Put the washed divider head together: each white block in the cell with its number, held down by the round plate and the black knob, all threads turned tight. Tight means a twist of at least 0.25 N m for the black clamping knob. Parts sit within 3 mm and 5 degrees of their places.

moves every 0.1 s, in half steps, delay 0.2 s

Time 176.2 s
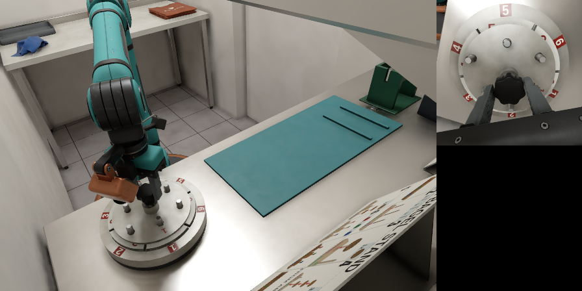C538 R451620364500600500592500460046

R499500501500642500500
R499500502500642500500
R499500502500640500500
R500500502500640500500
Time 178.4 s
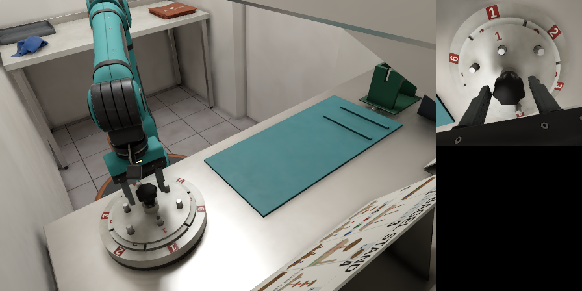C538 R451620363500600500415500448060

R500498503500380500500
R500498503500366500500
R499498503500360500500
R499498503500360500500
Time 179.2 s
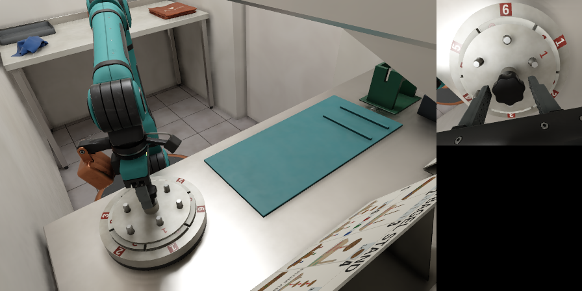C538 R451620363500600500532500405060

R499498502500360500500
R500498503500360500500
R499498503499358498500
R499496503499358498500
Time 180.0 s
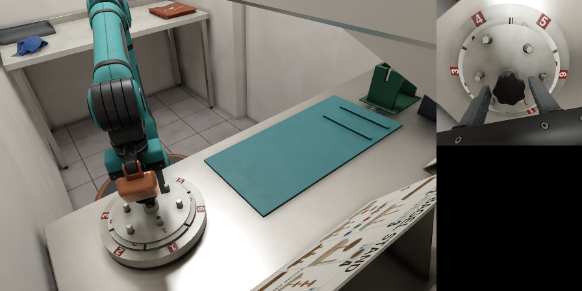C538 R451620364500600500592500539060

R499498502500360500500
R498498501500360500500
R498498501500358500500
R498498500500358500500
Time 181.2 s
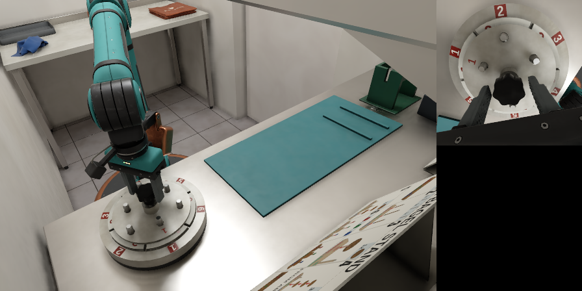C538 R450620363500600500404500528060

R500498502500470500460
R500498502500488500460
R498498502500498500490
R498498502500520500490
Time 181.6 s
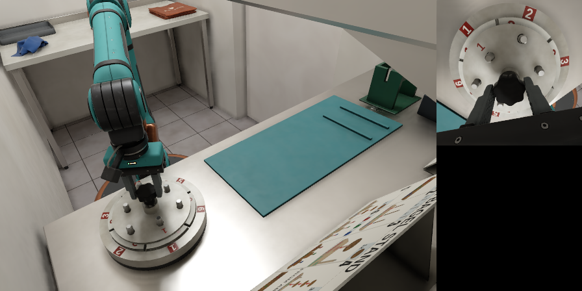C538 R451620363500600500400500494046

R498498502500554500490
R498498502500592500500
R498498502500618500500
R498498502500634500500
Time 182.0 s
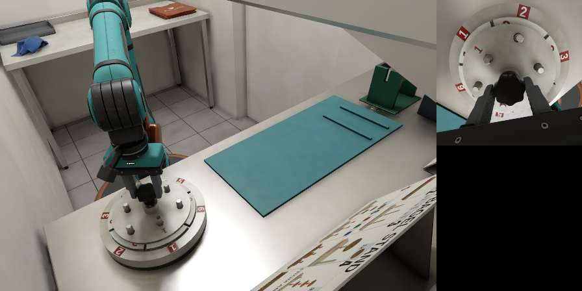C538 R451620363500600500401500510046

R499498503500640500500
R499498503500642500500
R499498501500640500500
R499498502500640500500
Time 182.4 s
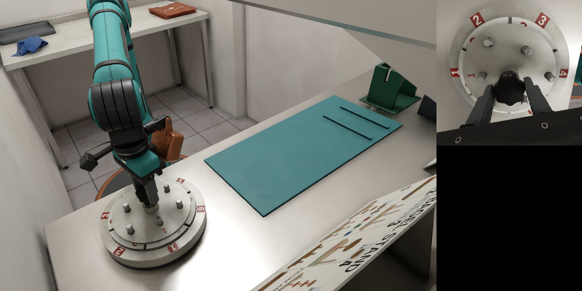C538 R451620363500600500436500577046

R499498502500642500500
R498498502500642500500
R498498502500642500500
R499498502500642500500
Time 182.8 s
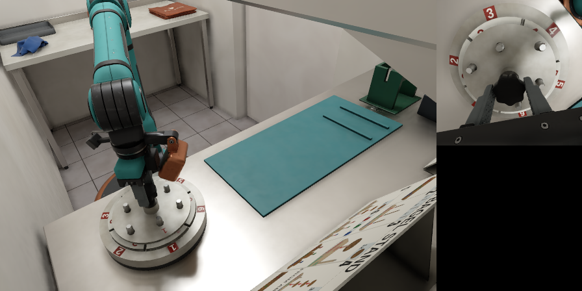C538 R450620364500600500513500599046

R499498503500642500500
R500498503500642500500
R499498502500640500500
R499498502500640500500
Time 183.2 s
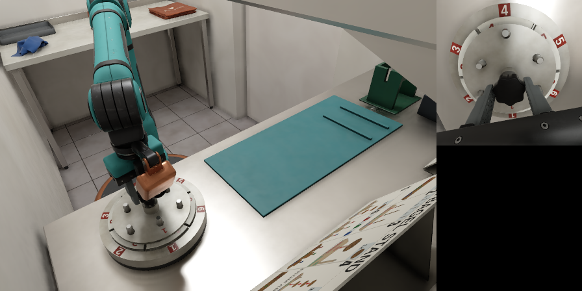C538 R451620364500600500582500558046

R499498502500642500500
R500498502500642500500
R498498502500642500500
R499498503500642500500
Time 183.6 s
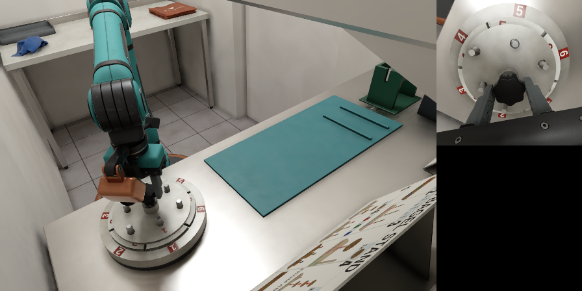C538 R451620364500600500598500480046

R498498501500642500500
R498498501500642500500
R499498502500642500500
R499498502500642500500
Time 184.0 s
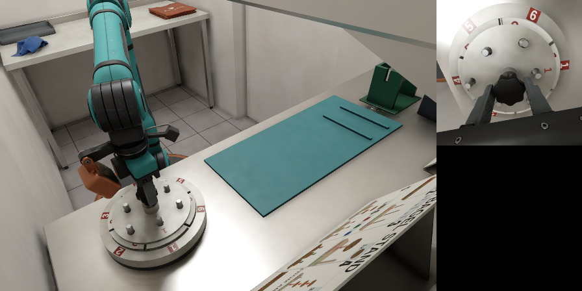C538 R451620364500600500551500414046

R498498501500640500500
R498498502500638500500
R498498500500634500500
R498498501500616500500
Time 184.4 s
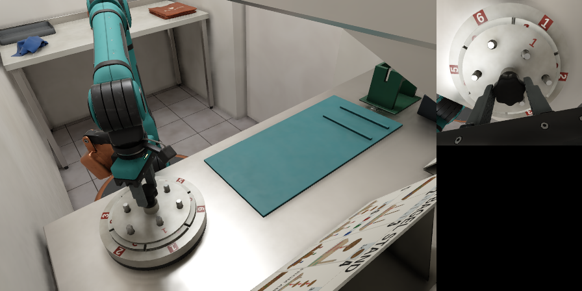C538 R451620363500600500472500404046

R498498501500590500500
R499498501500560500514
hold
hold
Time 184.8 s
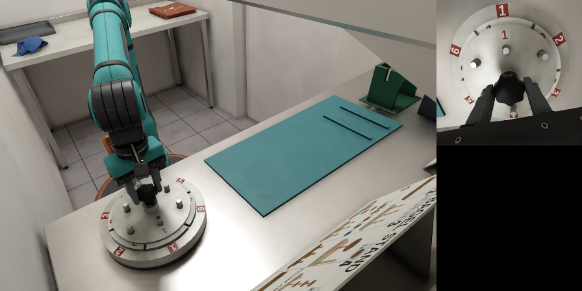C538 R451620363500600500420500440046

hold
hold
hold
R499498502500464500500
R501498503500426500500
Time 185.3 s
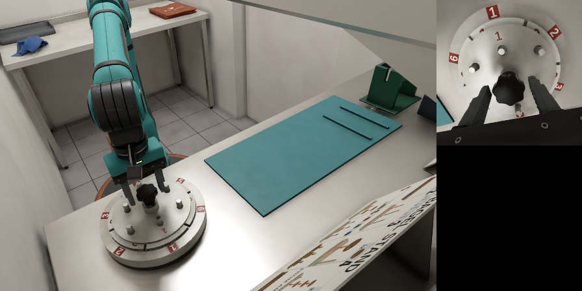C538 R451620363500600500415500448060

R501498503500390500500
R500498503500372500500
R500498503500364500500
R499498503500360500500
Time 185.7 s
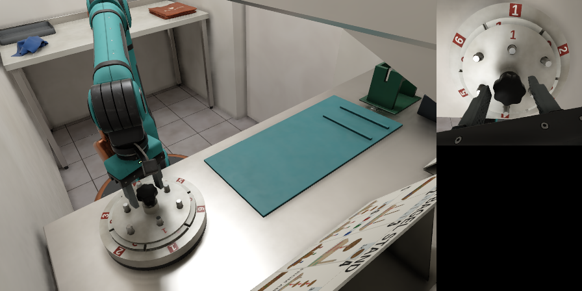C538 R451621363500600500444500417060

R499498504498358501500
R498498504498358500500
R500498504498358500500
R499498502500360500500
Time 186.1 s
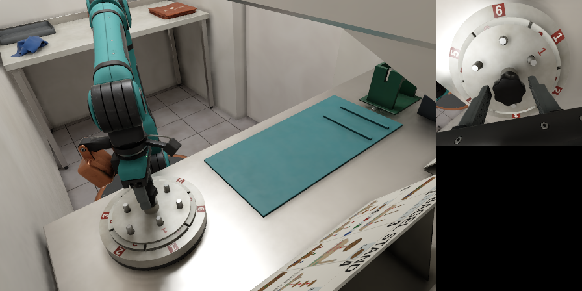C538 R451621364500600500522500402060

R499498502500360500500
R499498501500358500500
R500496503500358500500
R499496503499358498500
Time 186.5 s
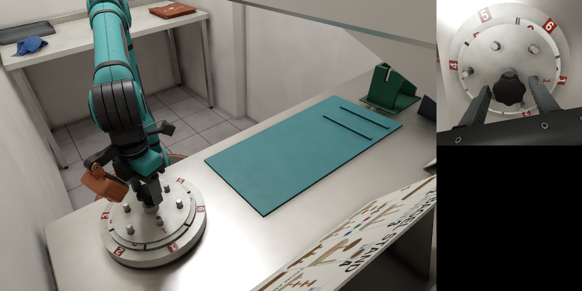C538 R451621364500600500586500450060

R498498502500360498500
R498498502500360498500
R498498502500358500500
R499498502500358500500
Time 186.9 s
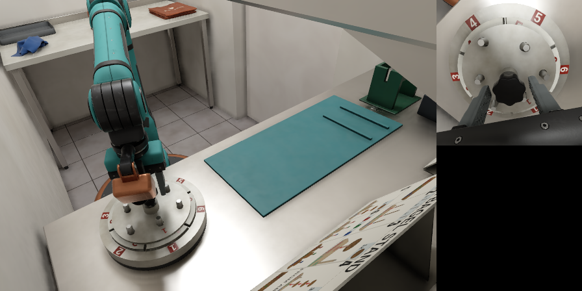C538 R451620364500600500596500530060

R499498502500358500500
R499498501500360500500
R498498501500360500500
R498498501500358500500
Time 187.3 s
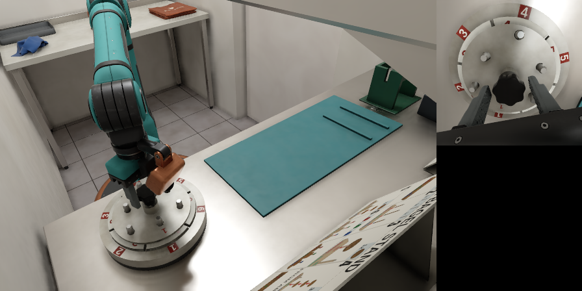C538 R451621364500600500543500590060

R500498502500358500500
R500498502500358500500
R499498502500358500500
R500498500500360500500
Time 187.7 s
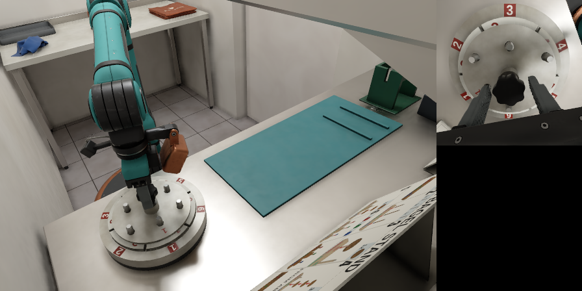C538 R450621364500600500463500593060

R500498500500364500500
R500498500500374500500
R499498503500396500500
R501498502500424500460
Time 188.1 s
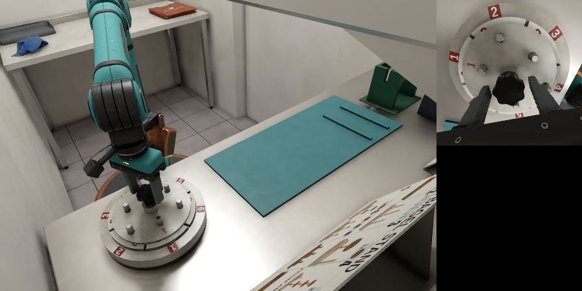C538 R451621363500600499407500537060

R500498502500456500460
R500498502500480502460
R498498502500494500490
R498498502500506500490
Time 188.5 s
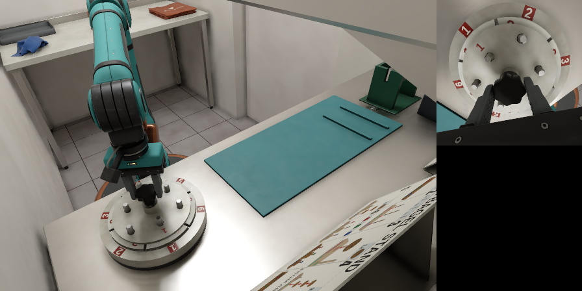C538 R451621363500600500400500495046

R498498502500536502490
R498498502500572502500
R498498502500608500500
R498498502500628500500
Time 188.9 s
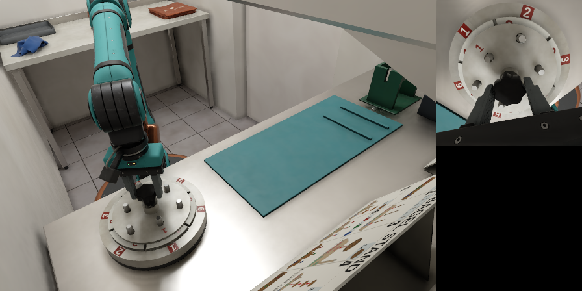C538 R451621363500600500400500504046

R499498502500638500500
R499498503500640500500
R497498502500640500500
R497498503500642500500
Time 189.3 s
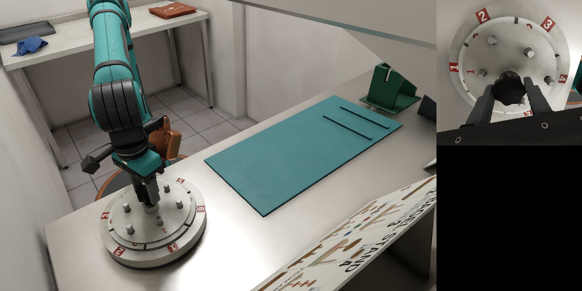C538 R451621363500600500428500570046

R498498504500642500500
R499498504500642500500
R498498504500642500500
R498498502500642500500
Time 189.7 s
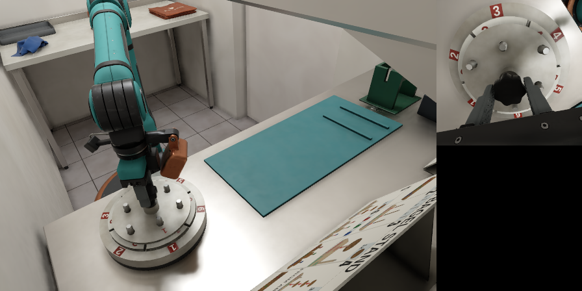C538 R451621364500600500502500600046

R499498503500642500500
R499498503500640500500
R500498503500640500500
R499498502500642500500
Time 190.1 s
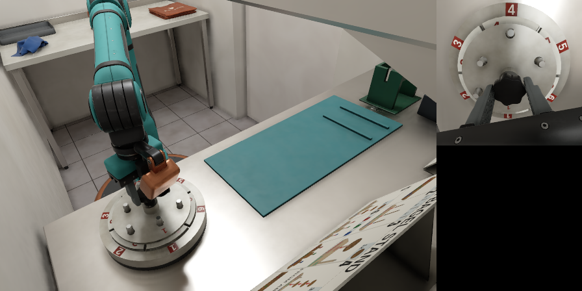C538 R451621364500600500575500566046

R499498502500642500500
R500498502500642500500
R500498502500642500500
R498498502500642500500
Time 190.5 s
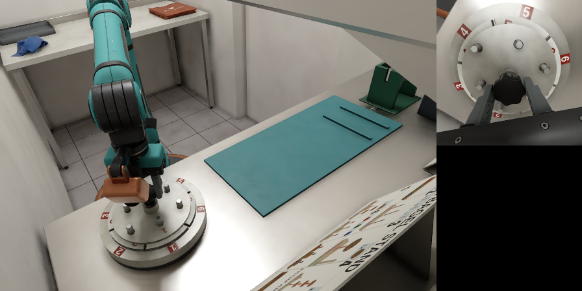C538 R451621364500600500599500490046

R499498503500642500500
R500498503500640500500
R499498501500640500500
R499498502500642500500
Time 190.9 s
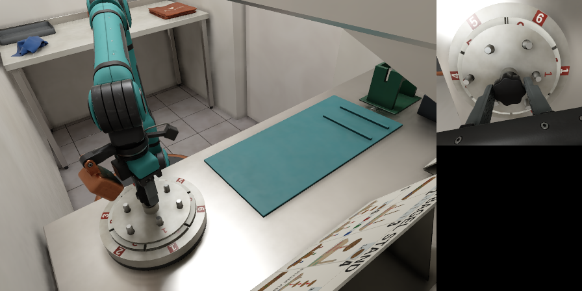C538 R451621364500600500560500420046

R499498502498642499500
R500498502500642500500
R498498502500636500500
R499498502500628500500
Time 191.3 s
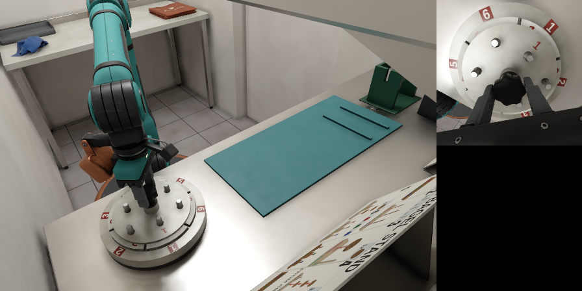C538 R451621364500600500482500402046

R498498501500604500500
R498498501498576501514
R499498501499544501500
hold
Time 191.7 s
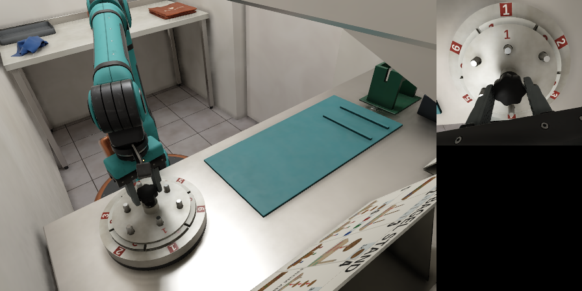C538 R451621363501600500423500437050

hold
hold
hold
R501498503501464498500
R501498503501426498500
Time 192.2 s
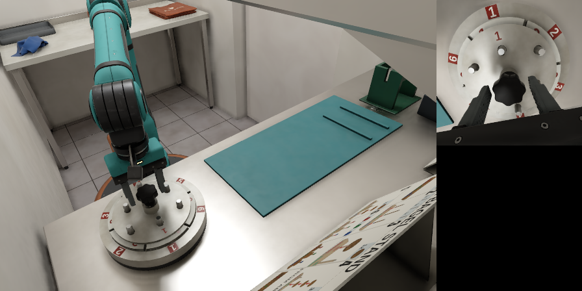C538 R451621363500600499415499448060

R501498503500390500500
R500498503500372500500
R500496503500362500500
R499496503500358500500
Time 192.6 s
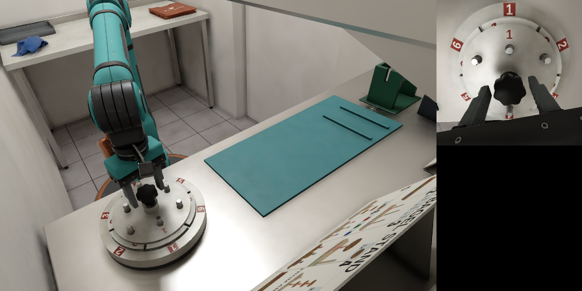C538 R451621363501600500436500423060

R499498502498358501500
R498498502498358500500
R500498504498360500500
R499498502500360500500
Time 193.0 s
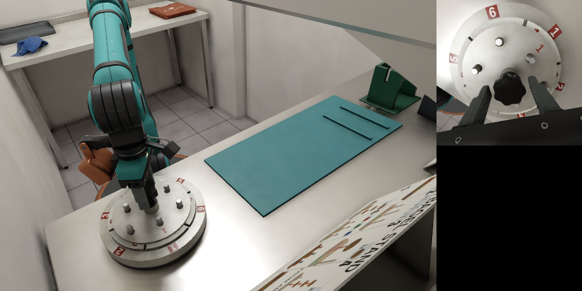C538 R451621364500600500512500401060

R498498503500360500500
R499498501500358500500
R500498503499358498500
R499498503499358498500
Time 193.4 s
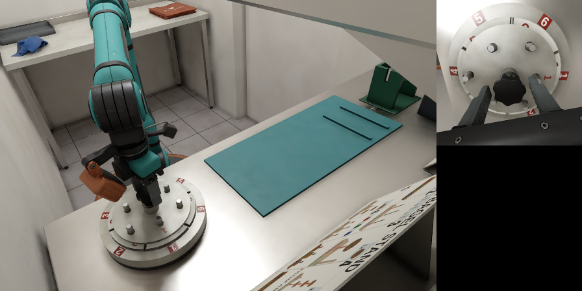C538 R451621364500600500581500441060

R498498502500358500500
R498498502500358500500
R500498502500358500500
R499498502500360500500
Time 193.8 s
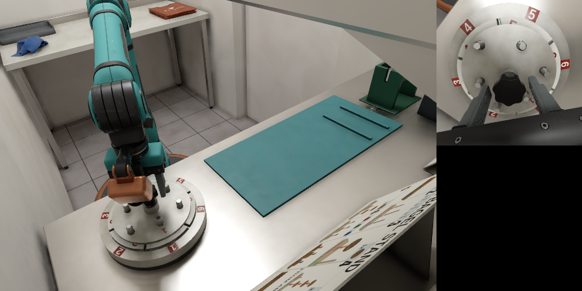C538 R451621364500600500598500520060

R499498502500360500500
R499498501500360500500
R498498501500358500500
R498496501500358500500
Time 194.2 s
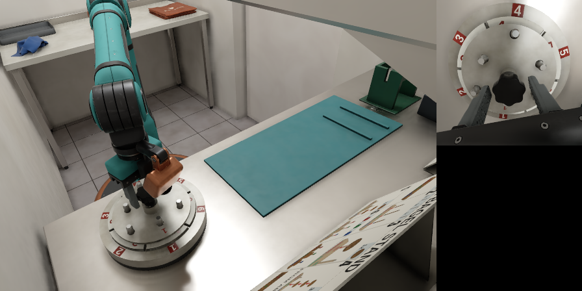C538 R451621364499600500552500585060

R498496502500358500500
R500498502500358500500
R499498502500360500500
R500498500502360501500
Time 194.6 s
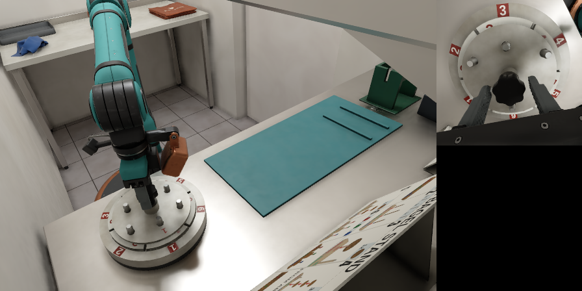C538 R450621364499600500472500596060

R500498500502364501500
R500498500500372500500
R501498502500396500500
R501498502500424500460
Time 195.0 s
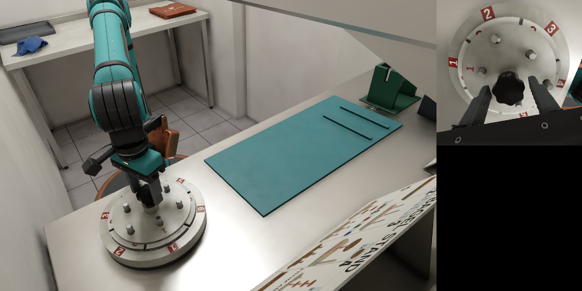C538 R450621363500600500411500546060

R500498502500456500460
R500498502500480500460
R500498502500494500490
R500498502500506500490
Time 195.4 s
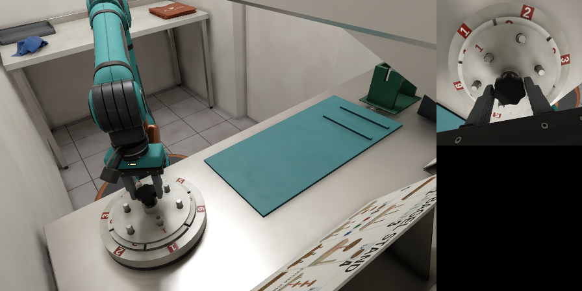C538 R451621363500600500400500496046

R498498502500536500490
R498498502500574500500
R498498502500608500500
R498498502500628500500
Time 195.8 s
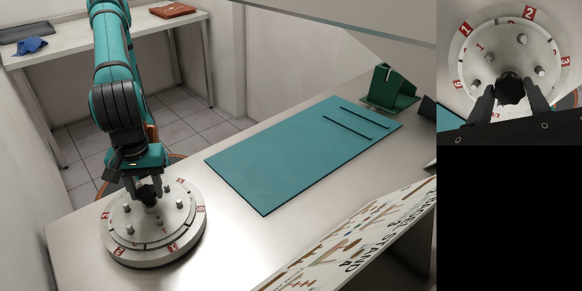C538 R451621363500600500400500499046

R499498502500636500500
R499498503500640500500
R500498503500640500500
R497498503500642500500
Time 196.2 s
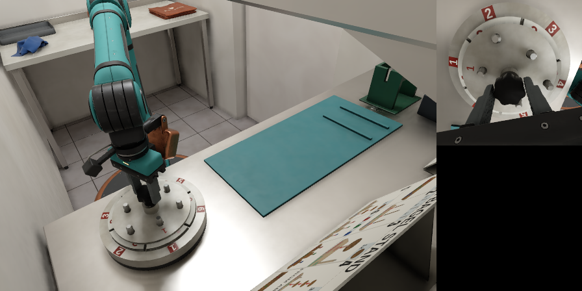C538 R451621363500600500421500562046

R498498504500642500500
R499498504500642500500
R498498504500642500500
R498498502500642500500
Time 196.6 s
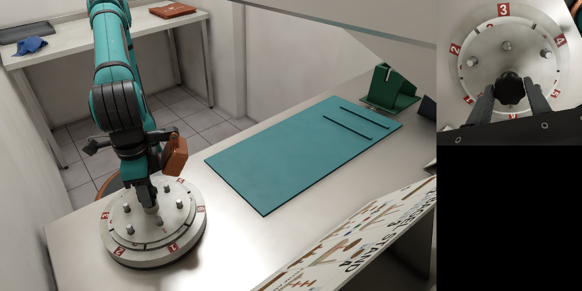C538 R451621364500600500492500600046

R499498503500642500500
R499498503500640500500
R500498503500640500500
R500498503500642500500
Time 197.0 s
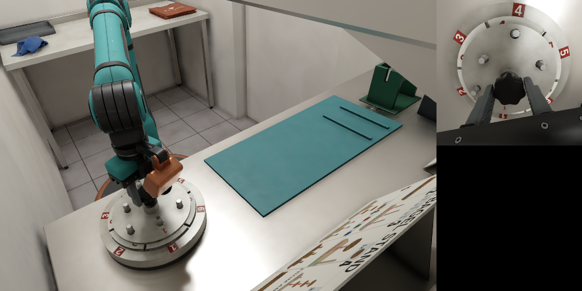C538 R451621364500600500568500573046

R499498502500642500500
R500498502500642500500
R500498502500642500500
R498498502500642500500
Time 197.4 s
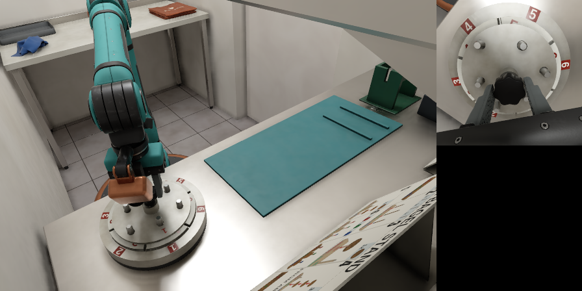C538 R451621364500600500600500500046

R499498503500642500500
R500498503500642500500
R499498501500642500500
R499498502500640500500
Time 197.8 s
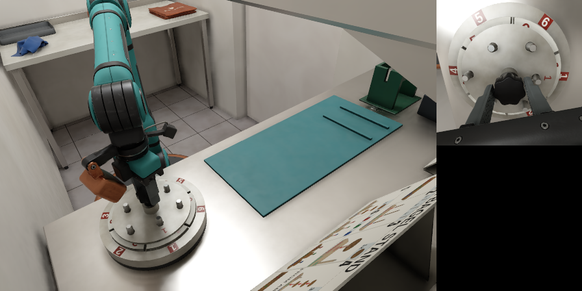C538 R451621364500600500568500427046

R499498502500640500500
R500498502500640500500
R498498502500636500500
R499498502500628500500
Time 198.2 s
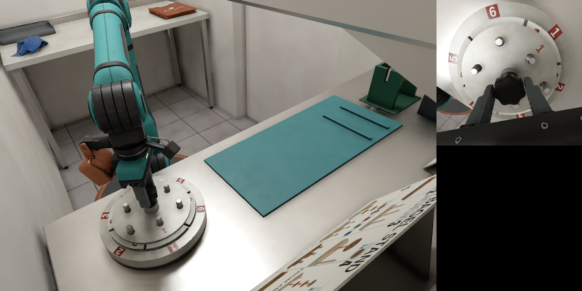C538 R451621364500600500492500400046

R499498503500604500500
R498498501500576500514
R499498501500544500500
hold
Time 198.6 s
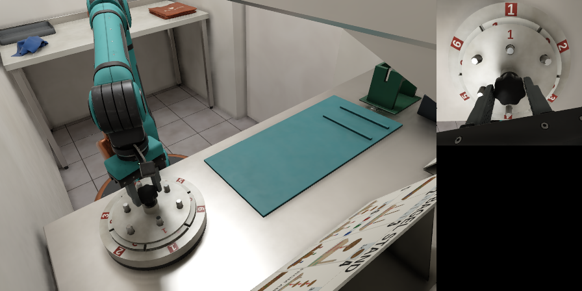C538 R451621363500600500427500432046

hold
hold
R501498503500500500500
hold
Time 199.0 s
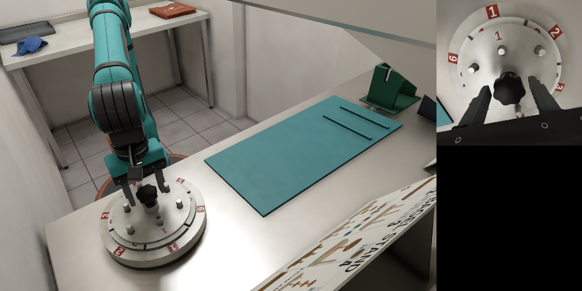C538 R451621363500600500415500448060

hold
R499498502
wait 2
R499498502500464500500
R499498502500426500500
R499498502500388500500
R500498503500370500500
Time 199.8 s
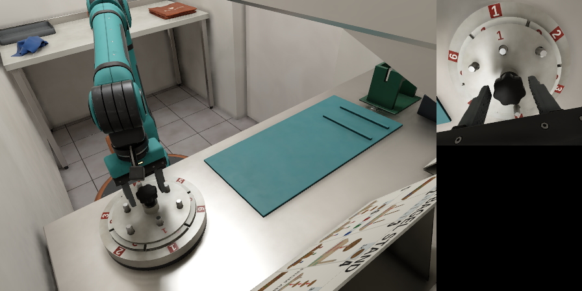C538 R451621363500600500420500440060

R500496503500362500500
R499496503500360500500
R499498502498358501500
R500498504498358500500
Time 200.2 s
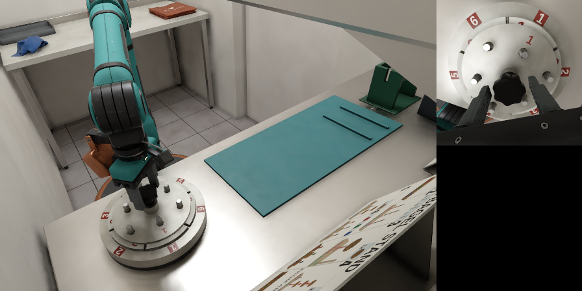C538 R451621363500600500482500402060

R500498504498358500500
R499498504500358500500
R499498502500358500500
R499498501500358500500
